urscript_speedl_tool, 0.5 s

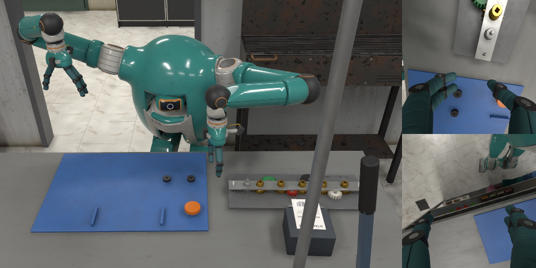R -482 692 1299, 0 100 0, 97 0 -25, 126, tips 0 -75 146, 12 74 147, -12 74 147. L 47 807 1019, 1 100 -2, 12 -2 -99, 55, tips 0 42 146, 12 -30 147, -12 -29 147. Base. Camera 902, 0 56 83, 100 0 0

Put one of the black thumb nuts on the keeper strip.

speedl(in_tool([0.000, 0.000, 0.000, 0.00, 0.00, 0.00]), a=5) # right
rq_move(0) # right
set_thumb([0.000, 0.000, 0.000]) # right
set_index([0.000, 0.000, 0.000]) # right
set_middle([0.000, 0.000, 0.000]) # right
speedl(in_tool([-0.252, -0.063, 0.007, 0.04, 0.00, -0.15]), a=5) # left
rq_move(197) # left
set_thumb([0.000, -0.029, -0.004]) # left
set_index([0.000, 0.016, -0.004]) # left
set_middle([0.000, 0.014, -0.004]) # left
set_base([0.000, 0.000, 0.000])
